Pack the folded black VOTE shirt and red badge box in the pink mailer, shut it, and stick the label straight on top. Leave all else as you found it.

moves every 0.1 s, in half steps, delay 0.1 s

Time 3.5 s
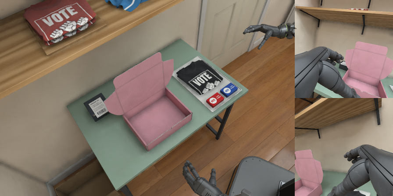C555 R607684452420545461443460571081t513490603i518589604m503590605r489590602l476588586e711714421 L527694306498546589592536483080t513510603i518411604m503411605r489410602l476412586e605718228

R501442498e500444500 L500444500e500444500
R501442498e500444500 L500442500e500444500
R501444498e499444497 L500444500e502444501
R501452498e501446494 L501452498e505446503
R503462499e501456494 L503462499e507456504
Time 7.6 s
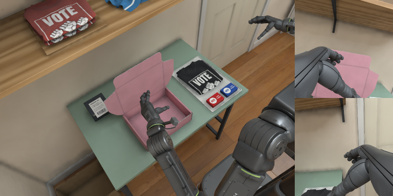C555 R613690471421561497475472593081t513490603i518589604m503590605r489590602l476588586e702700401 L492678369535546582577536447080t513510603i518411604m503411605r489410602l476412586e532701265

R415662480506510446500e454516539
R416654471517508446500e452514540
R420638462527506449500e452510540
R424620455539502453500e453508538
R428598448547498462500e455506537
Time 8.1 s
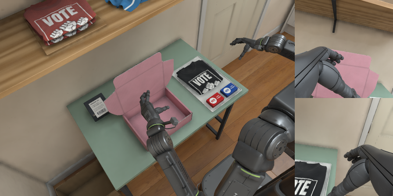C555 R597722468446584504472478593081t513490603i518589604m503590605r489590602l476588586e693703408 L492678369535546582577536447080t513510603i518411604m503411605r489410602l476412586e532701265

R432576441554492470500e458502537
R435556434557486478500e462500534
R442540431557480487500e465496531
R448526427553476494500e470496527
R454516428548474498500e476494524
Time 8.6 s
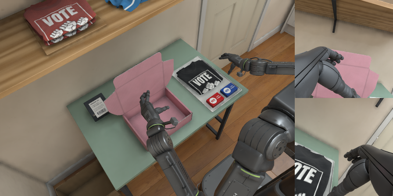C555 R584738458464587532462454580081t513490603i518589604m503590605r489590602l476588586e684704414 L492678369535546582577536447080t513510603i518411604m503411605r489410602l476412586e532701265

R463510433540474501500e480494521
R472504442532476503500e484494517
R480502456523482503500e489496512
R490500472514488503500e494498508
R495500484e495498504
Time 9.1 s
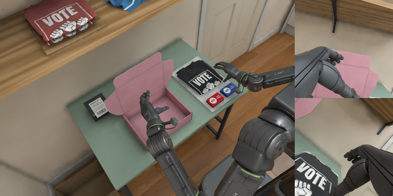C555 R577740447457576549451435558081t513490603i518589604m503590605r489590602l476588586e681703418 L492679369535546582577536447080t513510603i518411604m503411605r489410602l476412586e532701265

hold
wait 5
R503498499
R505498498
hold
R503498499
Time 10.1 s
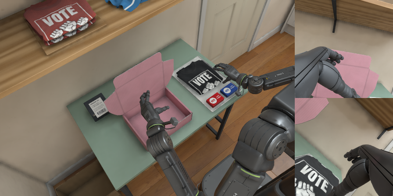C555 R576740445455574550450433555081t513490603i518589604m503590605r489590602l476588586e680703419 L492679369535546582577536447080t513510603i518411604m503411605r489410602l476412586e532701265

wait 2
L503500499
L500508504498498499500
L499528515496498495500e501512512
L499554531492494494500e500522525
L502584551487494491500e504534539
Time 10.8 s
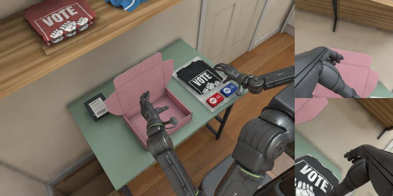C555 R576740445455574550450433555081t513490603i518589604m503590605r489590602l476588586e680703419 L491681370535546581578534447080t513510603i518411604m503411605r489410602l476412586e532701265

L510610571482492491500e506542553
R503498499 L524632592478494491500
L546646613474496493500e506554582
L574650634471500498500e506554596
L602644649470504505500e506552608
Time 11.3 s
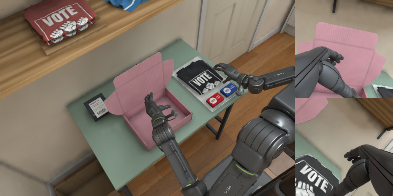C555 R576739445455574550450433555081t513490603i518589604m503590605r489590602l476588586e680703419 L495704386535554576581522447080t513510603i518411604m503410605r489410602l476412586e533709276

L630630660472508515500e506546616
L653610660475514525500e508540622
L672586654481520535500e507532624
L680560643489524542500e506522621
L682536626496526546500e505512614
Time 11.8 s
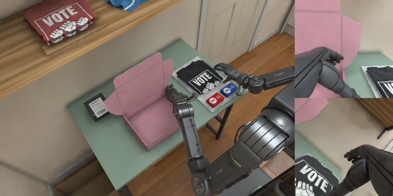C555 R576740445455574550450433555081t513490603i518589604m503590605r489590602l476588586e680703419 L520728416532570563574522437080t513510603i518411604m503410605r489410602l476412586e534718298

L673516605502528547500e504504604
L657502583507526547500e503500592
L634496564510524541500e501496575
L605492545510520532500e500494559
L574492528508516523500e499494540
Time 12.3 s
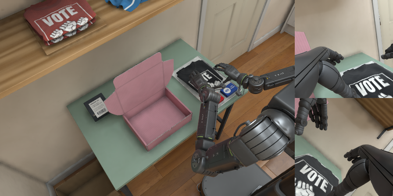C555 R576740445455574550450433555081t513490603i518589604m503590605r489590602l476588586e680703419 L551732435520577560553543427080t513510603i518411604m503410605r489410602l476412586e536720317

L543496514e499496522
L520496504e499498511
Le498500504
hold
hold
hold
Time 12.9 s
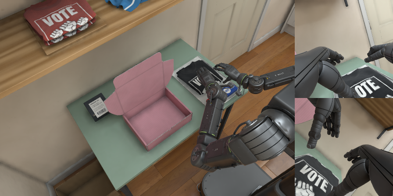C555 R576740445455574550450433555081t513490603i518589604m503590605r489590602l476588586e680703419 L558731437518577562546549426080t513510603i518411604m503410605r489410602l476412586e536719322

hold
hold
L500498496
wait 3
R499508497t500504501i500496501m500496500r500496500l500497502 L504516502
R499518497t500510501i500490501m500490500r500490500l500493504 L507538508502500501500
R499530497t500511501i500488501m500488500r500488500l500491504 L509566516
R500534496t500506500i500495500m500495500r500495500l500496502 L511584522
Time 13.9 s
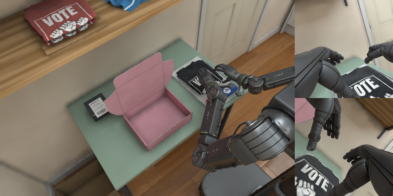C555 R576741445455574550450433555073t513496605i518581606m503583605r490583602l476583588e680703419 L558734438518577562546549426080t513510603i518411604m503410605r489410602l476412586e537720322

R502534496t500504500i500496500m500495500r500495500l500498501 L512582520e546512515
R500528496t500505500i500498500m500498500l500498501 L512570516e540510514
R499518497t500516500i500492500m500495500 L507546508e524506510
Rt500503500i500499500m500499500
Rt500497500i500501500
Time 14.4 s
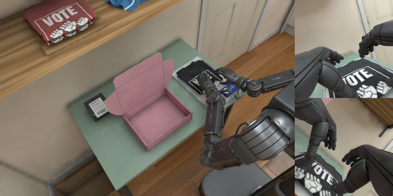C555 R576747445455574550450433555052t513510605i518573606m503575605r490576602l476578591e679705417 L560748442518576562546550426080t513510603i518411604m503410605r489410602l476412586e545722324

L501500498
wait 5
R499498497
hold
hold
L502512501
L503526504
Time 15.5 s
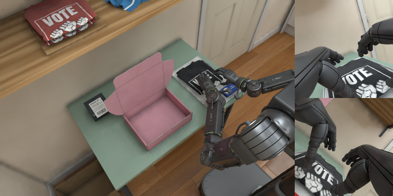C555 R576747445455574550450433555059t513504605i518575606m503576605r490576602l476578591e679705417 L560748442517576562546549426080t513510603i518411604m503410605r489410602l476412586e546722324

R499500497 L505538507
L505542507
L505542507
L503540506
L499530511
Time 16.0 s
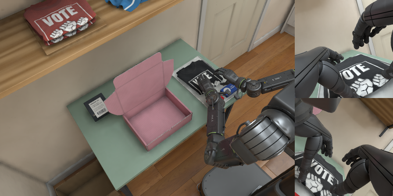C555 R576747445455574550450433555059t513504605i518575606m503576605r490576602l476578591e679706416 L561755444518576562546550426080t513510603i518411604m503410605r489410602l476412586e550723326

L493516512
L490502515
R499500497 L488490514
R493510496 L488482514
R487522495 L489478512
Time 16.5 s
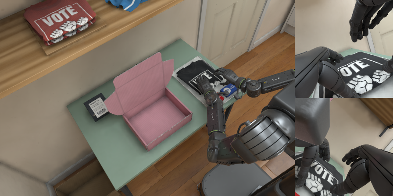C555 R576747445455574550450433555059t513504605i518575606m503576605r490576602l476578591e679706416 L560758446518576562546550426080t513511603i518411604m503410605r489410602l476412586e553723329

R480532494 L489476512
R477538492 L489474512
R477542492 L490474510
R476540494500502500500 L492476511
R476534499500504500500 L494482508
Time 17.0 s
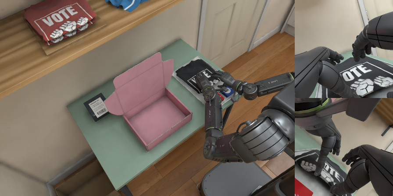C555 R572753444455574550450433555059t513504605i518575606m503576605r490576602l476578591e674709414 L558754449517576562546549426080t513511603i518411604m503410605r489410602l476412586e549721331

R477526506500506500500e463514496
R476516515500508500500
R477506522500508500500
R478502525500510500500
R479498527500510500500
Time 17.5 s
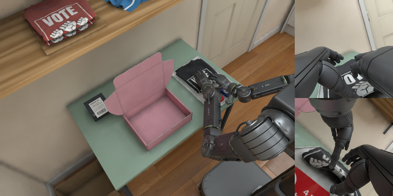C555 R568758446457574551452433557059t513504605i518575606m503576605r490576602l476578591e668712413 L557752450518577562546549426080t513511603i518411604m503410605r489410602l476412586e547721332

R479498527500510500500
R479498523500510500500
R484498517 Lt500499500
hold
hold
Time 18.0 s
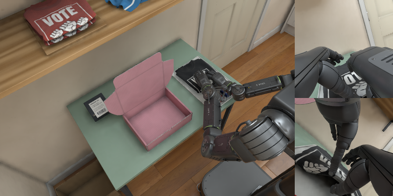C555 R564758451460574554456433560059t513504605i518575606m503576605r490576602l476578591e662713413 L557752450518577562546549426080t513511603i518411604m503410605r489410602l476412586e547721332

R500498500
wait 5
R497498501t500502500i500498500m500497500r500497500l501497501
R495498504t500504500i500496500m500495500r500495500l501495501
R494498508m500495500r500495500l500495501
R493498510t500499500i500496500m500495500r500495500l500495500 Lt500499500
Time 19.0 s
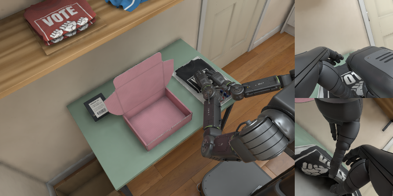C555 R563758452461574554456433560056t513505605i518573606m503573605r490573602l477575592e661713413 L557752450518576562546549426080t513511603i518411604m503410605r489410602l476412586e547721332

Ri500496500m500495500r500495500l500496500
Ri500496500m500495500r500495500l500496500 Lt499500500
Ri500496500m500495500r500495500l500496500 Lt500501500
Ri500495500m500495500r500495500l500496500
Ri500495500m500495500r500495500l500496500
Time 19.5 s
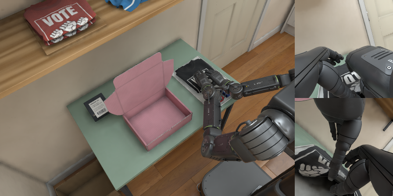C555 R562758454461574554456433560050t513504605i518567606m503566605r490566602l477567592e660713413 L557752450518576562546549426080t513510603i518411604m503410605r489410602l476412586e547721332

Ri500494500m500495500r500495500l500496500
Ri500494500m500495500r500495500l500496500
Ri500494500m500495500r500495500l500496500
Ri500494500m500495500r500495500l500496500
Ri500494500m500495500r500495500l500495500
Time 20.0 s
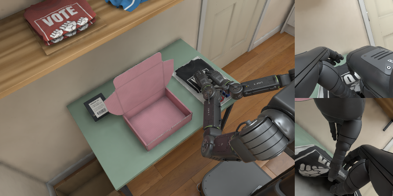C555 R562758454461574554456433560042t513504605i518558606m504558605r490558602l477561592e660713413 L557752450518576562546549426080t513511603i518411604m503410605r489410602l476412586e548721332

Ri500494500m500495500r500495500l500495500
Ri500493500m500495500r500495500l500495500
Ri500493500m500495500r500495500l500495500
Ri500493500m500495500r500495500l500494500
Ri500493500m500495500r500495500l500494500
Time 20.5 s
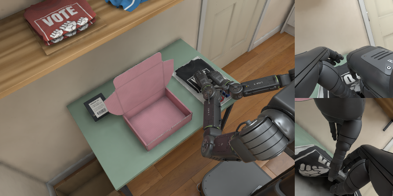C555 R562758454461574554456433560033t513504605i518549606m504550605r490550602l477554592e660713413 L557752450518576562546549426080t513511603i518411604m503410605r489410602l476412586e548721332

Rm500495500r500494500l500494500
Rt500503500r500495500l500494500
Rt501518499i499491497m500497498r500494500l500493500
Rt502533494i498485493m500495496
Rt503541489i498479489m501491494r501493497
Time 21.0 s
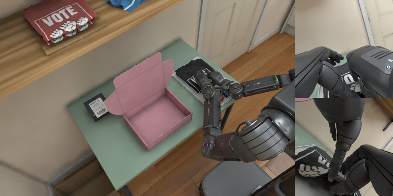C555 R562758454461574554457433560026t513506605i518544606m504545606r489543603l476544592e660713413 L557752450518576562546549426080t513511603i518411604m503410605r489410602l476412586e548721332

Rt502531491i497476487m501490494r502489494
Rt502533489i494472485m501483493r503488493l500499500
R502502496i496472484r503488494l501498499 L498498495
R503484495500502500500i496472484r502489494 L493490483
R504464493500504500500 L486484467503498499500e476500469
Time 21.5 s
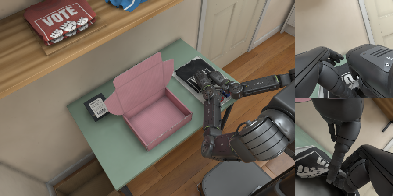C555 R562757454460573555457432559014t513517604i518544606m503544606r491543603l476541592e660713414 L557752450518576562546550426080t513511603i518411604m503410605r489410602l476412586e547721332

R507434490501506503500 L477476454504496500500
R506408489503506504500e520484517 L471472444505496498500
R506396489504504505500e523480521 L467468439504496500500
R505388491507500504500e522476527 L459468437506496501500
R502382496507494504500e523470533 L445464428506496506500
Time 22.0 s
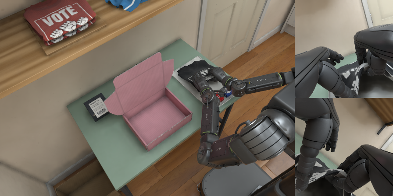C555 R563745452461572557459431560013t515516604i518542606m503541606r488539601l477540591e664711415 L553748442516575564547551428080t513511603i518411604m503410605r489410602l476412586e542721324

R498374504506486506500t500533488r503493497e526460541 L427460416507494508500
R495366509506476506500e529448552 L408454401508494511500
R492360511506468506500e534436559 L394448392509494514500
R490362506506458506500e540424562 L386444385508494515500
R489368499504448505500 L383442384508494515500
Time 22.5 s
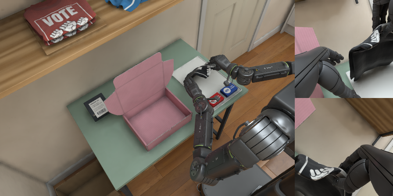C555 R562721453453569555456428553013t515516604i518542606m503541606r490539602l477540591e669703424 L538740426510573568547556432080t513511603i518411604m503410605r489410602l476412586e532718306

R490388485504438505500 L381442383508494515500
R488404476502432505500t499533489m502486491 L381442383509494516500
R488422467502430505500 L382444381509494516500
R488434462500428504500 L382444381509494516500
R488442459500428504500 L380444380509494516500
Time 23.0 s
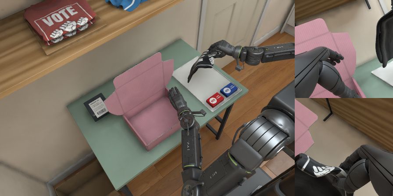C555 R559700450434567534441425531013t515516604i518542606m503541606r490539602l477540591e677687434 L515729404500570572544565437080t513511603i518411604m503410605r489410602l476412586e523707283

R486446459500428504500 L379444382509492518500
R478450457500428504500t498533488m502486490 L379444382509492518500
R468452454501428503500 L379444382507492517500
R453460448501426503500 L379444379508492515500
R436466441500428500500 L379446379508492515500e537484456
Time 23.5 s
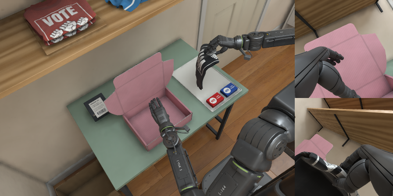C555 R555689441424565500435424500013t514515604i518542605m503541606r490539602l477540591e677673440 L492718382490565575538572443080t513511603i518411604m503410605r489410602l476412586e527697265

R416476433500428500500e376468534 L377446378509492516500e535494469
R401482427500432500500 L379448379509492516500e528498481
R399488426500438500500 L386450383508492515500e516498488
R403492431500446500500 L396454393507492513500
R424494444500458500500t497533489i496475486 L417462413506492510500
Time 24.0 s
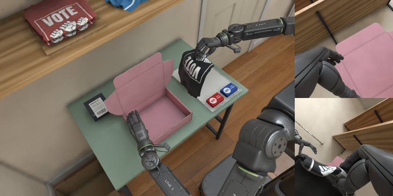C555 R539685428432564465443423471013t514515604i518542605m503541605r490539602l477540591e654667447 L468707360481559578533579448080t513511603i518411604m503410605r489410602l476412586e532694258

R443494458500468500500 L440470434505494507500
R468496474 L465480459503496506500
hold
hold
hold
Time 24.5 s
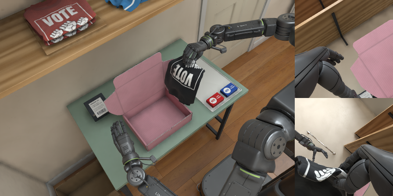C555 R527684419441564451450423460013t513515604i518541605m503540605r490539602l477540591e636666445 L456702347475556579530582451080t513511603i518411604m503410605r489410602l476412586e532694258

hold
L501498498
hold
hold
R506498501 L504498500
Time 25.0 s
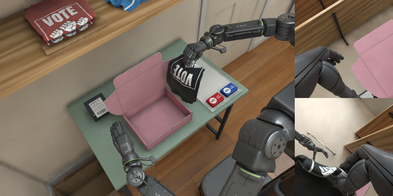C555 R527684419441564451450423459013t513515604i518541605m503540605r490539602l477540591e636666445 L455702347475556579530582452080t513511603i518411604m503410605r489410602l476412586e532694258

hold
R506498501 L506498501
hold
Rt499534489i496477487m502486490r501493496
hold
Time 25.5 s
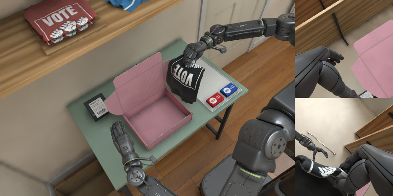C555 R528684419441564451450423460013t513515604i518541605m503540605r490539602l477540591e636666446 L456702347475556579530582452080t513511603i518411604m503410605r489410602l476412586e532694258

hold
B500502500
B500509500
Rm502485490r502492495 B500520500
L497500496 B500532500
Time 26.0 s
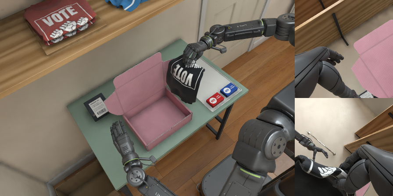C555 R527684419441564451450423460013t513515604i518541605m503540605r489539602l477540591e635666445 L455701347475556579530582452080t513511603i518411604m503410605r489410602l476412586e531694257

B500541501
B500549501
B500555501
B500559500
B500560501
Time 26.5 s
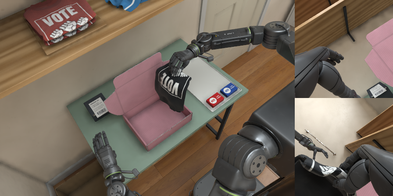C555 R509684406441564451450423459013t513515604i518541605m503540605r488538602l477540591e617666432 L437702334474556579530582452080t513511603i518411604m503410605r489410602l476412586e513694245

B500560501
B500558501
Rt498535489r504491495 B500555500
B500549500
B500541501
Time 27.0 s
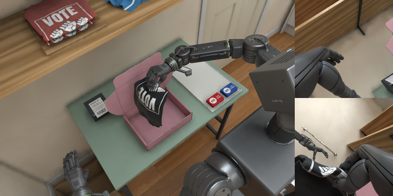C555 R483684388441564451450423459013t513514604i518541605m503540605r488538602l477540591e592666415 L412702315474556579530582452080t513511603i518411604m503410605r489410602l476412586e489694227

B500531501
B500520500
B500509500
hold
hold
